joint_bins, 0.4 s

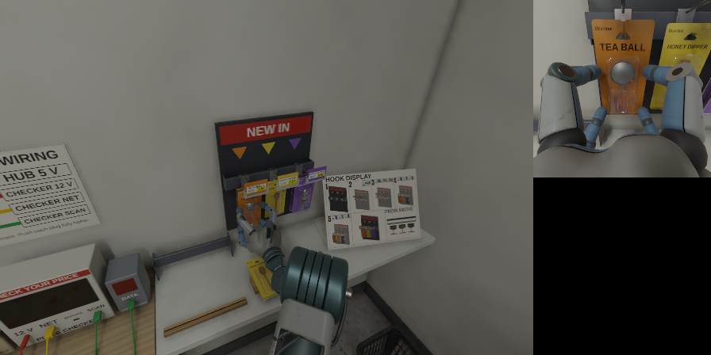R joints -87 108 47 111 -75 -43 71, 645 221 216, 91 41 8, 34 -62 -70, 93, tips 0 -56 157, 56 0 157, 0 56 157, -55 0 157. Torso joints 581. Base. Camera 30 164 729, 87 1 -50, 1 -100 0

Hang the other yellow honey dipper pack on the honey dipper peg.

124 136 124 135 126 132 124 145 128 134 129 121 128 128 128 122 128 135 128 129 128 128 128 128
